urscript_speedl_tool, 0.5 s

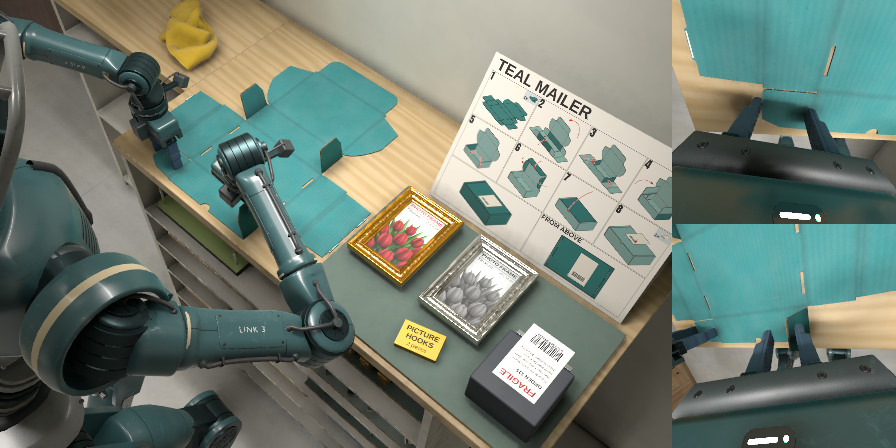R -180 1054 811, -10 94 32, 74 29 -61, 31. L -357 1110 972, 4 100 -4, 65 -6 -76, 61. Base. Camera 1124, -1 81 58, 100 1 0

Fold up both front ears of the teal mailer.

speedl(in_tool([-0.018, -0.020, 0.118, -0.19, -0.03, 0.01]), a=5) # right
rq_move(196) # right
speedl(in_tool([0.002, 0.013, -0.001, 0.00, 0.02, 0.00]), a=5) # left
rq_move(115) # left
set_base([0.000, 0.000, 0.000])
